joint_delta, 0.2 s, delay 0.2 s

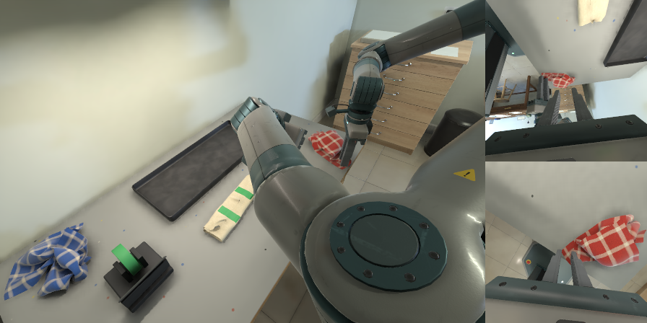R joints 57 9 -93 115 -123 97 79, 368 61 816, 0 0 -100, 44 -90 0, 24. L joints 56 71 -74 114 119 -51 -67, 483 234 968, 1 -77 -64, 100 1 0, 30. Torso joints 774. Base. Camera 252 743 1378, 48 -56 -67, -79 -62 -5

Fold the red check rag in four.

R497502497497496496497499 L500499500500499501501500 B500500500
